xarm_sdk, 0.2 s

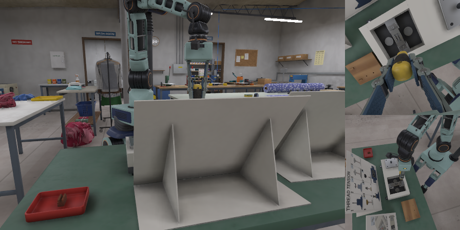R 452 -43 241, 1 0 -100, -66 -75 0, 30. Base. Camera 960 -654 318, -71 68 -20, 69 72 0
arm.set_servo_cartesian([452.3, -42.7, 240.6, -179.8, -0.5, -41.7])
arm.set_gripper_position(187)
base.move(0.0, 0.0, 0.0)

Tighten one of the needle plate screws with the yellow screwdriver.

arm.set_servo_cartesian([451.6, -43.1, 237.6, -180.0, 0.0, -43.8])
arm.set_gripper_position(8)
base.move(-0.1, 0.0, 0.0)
